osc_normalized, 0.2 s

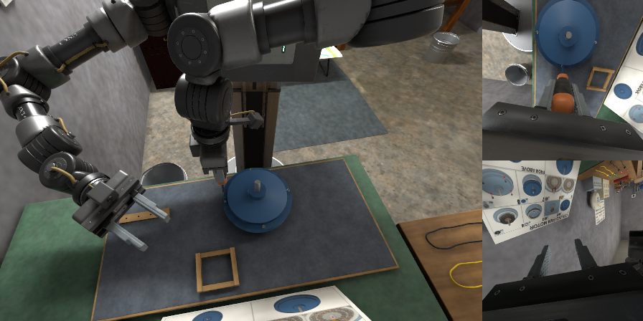R 602 -167 275, 47 88 -6, -88 47 0, 46. L 440 -72 218, -1 0 -100, 99 13 -1, 29. Base. Camera 736 9 672, -58 -6 -81, -5 100 -4

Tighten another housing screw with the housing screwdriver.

[0.000, 0.000, 0.000, 0.000, 0.000, 0.000, 0.16, -0.003, -0.002, -0.033, 0.000, 0.000, 0.000, 1.00, 0.000, 0.000, 0.000]
